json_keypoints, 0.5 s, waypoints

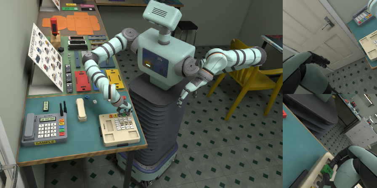R 409 52 32, 4 -4 -100, -83 56 -6, 7, tips 15 25 91, 15 51 92, 5 38 53. L 378 361 313, 0 0 -100, -98 19 0, 81, tips 13 10 103, 18 -89 104, 3 -90 105. Base. Camera 1148 662 933, -65 -45 -61, -64 76 11
{"right": {"points": [404.1, 57.0, 151.5, 420.5, 44.9, 32.5, 398.2, 60.0, 30.9], "thumb": [14.9, 24.8, 90.6], "index": [14.9, 50.9, 92.1], "middle": [5.3, 37.7, 53.1]}, "left": {"points": [377.5, 360.6, 432.7, 328.5, 370.6, 312.5, 427.2, 351.0, 312.8], "thumb": [12.7, 10.3, 103.3], "index": [17.8, -89.0, 104.3], "middle": [3.4, -89.5, 105.2]}, "base": [0.0, 0.0, 0.000]}

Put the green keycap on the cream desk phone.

{"right": {"points": [404.1, 58.6, 151.7, 422.8, 43.2, 33.1, 396.1, 61.3, 30.9], "thumb": [14.9, 21.1, 90.7], "index": [14.8, 54.8, 91.6], "middle": [5.3, 37.3, 53.5]}, "left": {"points": [377.6, 361.6, 432.5, 328.5, 370.6, 312.4, 427.3, 351.5, 312.7]}, "base": [0.0, 0.0, -0.001]}
